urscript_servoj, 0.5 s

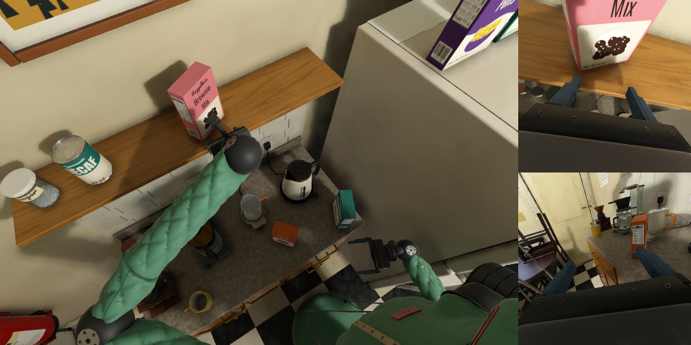R joints -42 3 12 138 -87 72 -81, 326 -143 169, 41 91 -7, 91 -41 1, 110. L joints 96 43 -70 118 -125 92 67, 791 136 680, 78 0 -62, -1 -100 0, 82. Torso joints 946. Camera 332 232 1292, 43 -19 -88, -50 -86 -6
servoj([-0.7270, 0.0548, 0.2032, 2.4134, -1.5123, 1.2559, -1.4201]) # right
rq_move(0) # right
servoj([1.6742, 0.7528, -1.2233, 2.0520, -2.1773, 1.6092, 1.1751]) # left
rq_move(65) # left
set_torso([0.946])

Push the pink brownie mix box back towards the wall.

servoj([-0.7255, 0.0555, 0.2038, 2.4122, -1.5116, 1.2562, -1.4192]) # right
servoj([1.6675, 0.7362, -1.2289, 2.0007, -2.1917, 1.5898, 1.1482]) # left
